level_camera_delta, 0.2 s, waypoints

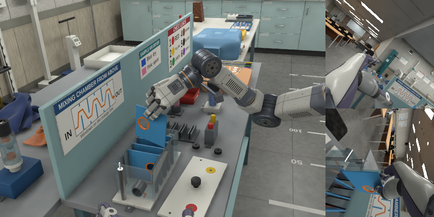R -52 428 818, -64 71 30, -50 -8 -86, 0, tips 16 39 124, 25 53 125, 7 53 125, -10 42 56, -22 42 51. L -32 307 296, -25 3 97, 92 31 23, 96, tips 15 12 123, 21 -106 124, 4 -106 125, -13 -107 122, -28 -104 102. Base. Camera 674, -2 45 89, 100 4 0

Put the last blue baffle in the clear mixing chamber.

R477503460501483501500t503526488i497490496m498486492r500500500l501499500 L500500500 B500500500
